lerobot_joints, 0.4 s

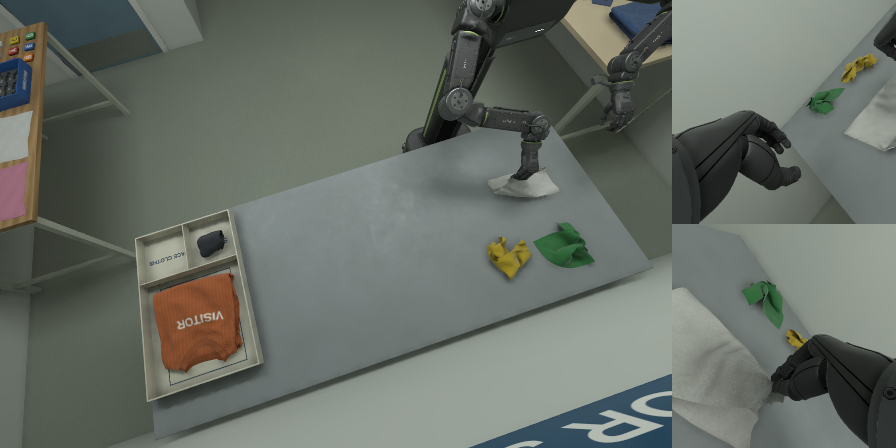R joints 59 31 -84 98 20 -81 71, 558 -117 107, 6 -21 -98, 100 -4 7, 0, tips 12 33 105, 19 41 105, 3 42 106, -11 38 102, -23 40 92. L joints 83 68 -107 129 14 -48 82, 498 202 203, 30 -8 -95, -93 22 -31, 26, tips 13 -20 104, 18 -59 105, 3 -59 105, -10 -59 102, -23 -61 92. Torso joints 801. Base. Camera 945 -894 1187, -35 3 -93, 28 96 -7
{"right_j1.pos": 59.1, "right_j2.pos": 31.0, "right_j3.pos": -83.7, "right_j4.pos": 97.8, "right_j5.pos": 19.5, "right_j6.pos": -81.0, "right_j7.pos": 71.2, "right_grip.pos": 0, "right_thumb_x.pos": 11.8, "right_thumb_y.pos": 32.8, "right_thumb_z.pos": 105.0, "right_index_x.pos": 19.2, "right_index_y.pos": 40.6, "right_index_z.pos": 105.1, "right_middle_x.pos": 3.0, "right_middle_y.pos": 42.2, "right_middle_z.pos": 105.6, "right_ring_x.pos": -10.7, "right_ring_y.pos": 38.4, "right_ring_z.pos": 101.7, "right_little_x.pos": -23.3, "right_little_y.pos": 40.1, "right_little_z.pos": 92.1, "left_j1.pos": 82.6, "left_j2.pos": 68.0, "left_j3.pos": -107.2, "left_j4.pos": 128.8, "left_j5.pos": 14.3, "left_j6.pos": -48.3, "left_j7.pos": 81.7, "left_grip.pos": 33, "left_thumb_x.pos": 12.8, "left_thumb_y.pos": -20.0, "left_thumb_z.pos": 104.1, "left_index_x.pos": 17.7, "left_index_y.pos": -58.9, "left_index_z.pos": 105.5, "left_middle_x.pos": 3.3, "left_middle_y.pos": -59.1, "left_middle_z.pos": 104.8, "left_ring_x.pos": -10.4, "left_ring_y.pos": -59.2, "left_ring_z.pos": 101.8, "left_little_x.pos": -23.3, "left_little_y.pos": -60.6, "left_little_z.pos": 91.7, "t1.pos": 800.7, "forward.pos": 0.0, "left.pos": 0.0, "turn_left.pos": 0.0}

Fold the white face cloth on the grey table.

{"right_j1.pos": 58.6, "right_j2.pos": 31.7, "right_j3.pos": -83.5, "right_j4.pos": 97.9, "right_j5.pos": 19.5, "right_j6.pos": -79.9, "right_j7.pos": 71.5, "right_grip.pos": 0, "right_thumb_x.pos": 15.7, "right_thumb_y.pos": 58.0, "right_thumb_z.pos": 93.5, "right_index_x.pos": 15.7, "right_index_y.pos": 27.6, "right_index_z.pos": 99.0, "right_middle_x.pos": 3.9, "right_middle_y.pos": 35.1, "right_middle_z.pos": 101.8, "right_ring_x.pos": -10.7, "right_ring_y.pos": 38.7, "right_ring_z.pos": 101.7, "right_little_x.pos": -23.2, "right_little_y.pos": 40.4, "right_little_z.pos": 92.1, "left_j1.pos": 82.6, "left_j2.pos": 67.9, "left_j3.pos": -107.2, "left_j4.pos": 128.8, "left_j5.pos": 14.3, "left_j6.pos": -48.3, "left_j7.pos": 81.7, "left_grip.pos": 33, "left_thumb_x.pos": 13.1, "left_thumb_y.pos": -20.0, "left_thumb_z.pos": 104.2, "left_index_x.pos": 18.0, "left_index_y.pos": -59.0, "left_index_z.pos": 105.3, "left_middle_x.pos": 3.3, "left_middle_y.pos": -59.2, "left_middle_z.pos": 104.7, "left_ring_x.pos": -10.4, "left_ring_y.pos": -59.3, "left_ring_z.pos": 101.8, "left_little_x.pos": -23.5, "left_little_y.pos": -60.8, "left_little_z.pos": 92.1, "t1.pos": 800.7, "forward.pos": 0.0, "left.pos": 0.0, "turn_left.pos": 0.0}
